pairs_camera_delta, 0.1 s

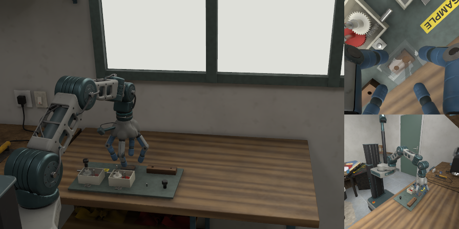R -166 160 1697, 3 92 38, 20 -38 90, 65, tips 0 -41 157, 49 0 158, 0 43 158, -48 0 158. Camera 853, -3 -92 -38

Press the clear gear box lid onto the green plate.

position x=+1 y=+15 z=+6 grip=-1 thumb thumb_x=+0 thumb_y=+0 thumb_z=+0 index index_x=+5 index_y=+0 index_z=+0 middle middle_x=+0 middle_y=+0 middle_z=+0 ring ring_x=-5 ring_y=+0 ring_z=+0
